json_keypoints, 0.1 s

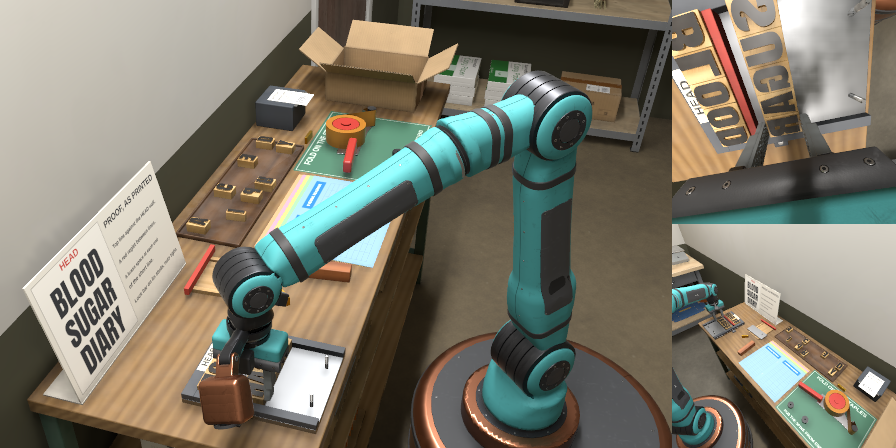R 659 210 38, 0 0 -100, -92 40 0, 44. Camera 662 1046 942, -13 -81 -57, -99 14 2
{"arm": {"points": [659.2, 209.7, 158.4, 688.8, 197.2, 38.4, 630.1, 222.7, 38.4]}}

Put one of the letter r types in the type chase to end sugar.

{"arm": {"points": [659.9, 208.5, 156.2, 684.2, 198.0, 36.2, 635.7, 219.1, 36.2]}}
